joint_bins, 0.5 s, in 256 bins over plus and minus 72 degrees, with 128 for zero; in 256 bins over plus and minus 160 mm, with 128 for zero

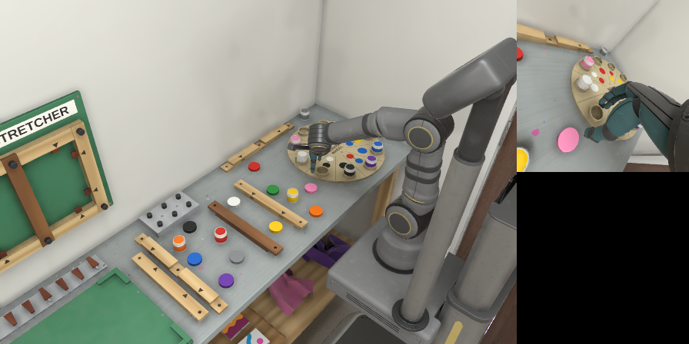R joints 4 -4 8 129 -47 47 98, 416 -66 77, 5 1 -100, 45 -89 1, 50, tips 13 8 104, 18 70 105, 3 71 105. Torso joints 496. Base. Camera -224 878 1019, 52 -55 -65, -74 -68 -1

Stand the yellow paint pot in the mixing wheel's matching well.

115 136 142 127 124 131 138 158 128 128 128 128 128 128 128 128 128 128 128 128 128
